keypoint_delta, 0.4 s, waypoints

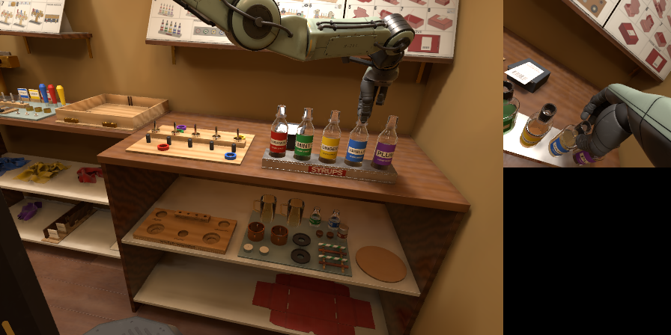R 357 231 857, 2 100 4, 36 -4 93, 31, tips 19 31 149, 31 81 150, 8 81 150, -13 48 79. Base. Camera 439, 2 45 89, 100 -4 0

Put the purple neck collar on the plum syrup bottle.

R483451510490502479506500520t500489500i500511500m500511500r500500500 B500500500
